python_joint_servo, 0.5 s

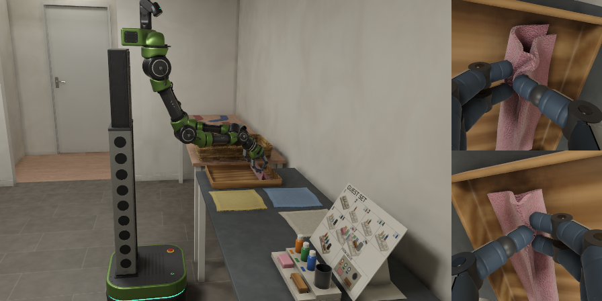R joints -16 18 68 -31 -34 -140, 686 -92 890, 30 0 -96, -95 10 -29, 0, tips 0 -3 142, 12 11 145, -12 11 144. L joints -14 17 70 -28 -34 -145, 687 107 892, 30 0 -95, 95 8 30, 0, tips 0 -3 142, 12 -20 146, -12 -20 146. Torso joints 748. Base. Camera 68 -2196 1632, 18 94 -28, 98 -18 3
right.servo_j([-0.280, 0.308, 1.195, -0.537, -0.600, -2.451])
right.gripper.move(0.000)
right.move_thumb(0.000, -0.003, 0.142)
right.move_index(0.012, 0.011, 0.145)
right.move_middle(-0.012, 0.011, 0.144)
left.servo_j([-0.249, 0.296, 1.219, -0.483, -0.591, -2.526])
left.gripper.move(0.000)
left.move_thumb(0.000, -0.003, 0.142)
left.move_index(0.012, -0.020, 0.146)
left.move_middle(-0.012, -0.020, 0.146)
torso.move(0.748)
base.move(0.000, 0.000, 0.000)

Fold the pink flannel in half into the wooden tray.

right.servo_j([-0.305, 0.218, 1.221, -0.686, -0.524, -2.292])
right.move_thumb(0.000, 0.009, 0.135)
right.move_index(0.012, -0.002, 0.140)
right.move_middle(-0.012, 0.001, 0.140)
left.servo_j([-0.272, 0.203, 1.246, -0.636, -0.504, -2.367])
left.move_thumb(0.000, -0.016, 0.134)
left.move_index(0.012, -0.007, 0.141)
left.move_middle(-0.012, -0.007, 0.141)
